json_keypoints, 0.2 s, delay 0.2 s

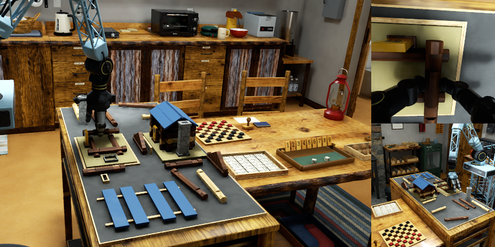R 489 63 933, 0 6 -100, 1 100 6, 17, tips 0 -22 175, 30 108 171, 0 18 177, -30 95 176. Camera 226 -1469 1564, 37 86 -36, 93 -37 7
{"arm": {"points": [489.5, 55.9, 1052.4, 489.0, 44.9, 931.5, 489.3, 81.9, 933.8], "thumb": [0.0, -22.4, 174.6], "index": [30.3, 107.7, 170.5], "middle": [0.0, 17.9, 177.1], "ring": [-30.3, 95.0, 176.1]}}

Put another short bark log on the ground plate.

{"arm": {"points": [488.9, 55.3, 1044.4, 488.4, 51.7, 924.0, 488.5, 73.9, 925.4], "thumb": [0.0, 2.7, 163.1], "index": [30.3, 108.4, 169.6], "middle": [0.0, -19.8, 156.3], "ring": [-30.3, 94.6, 176.3]}}
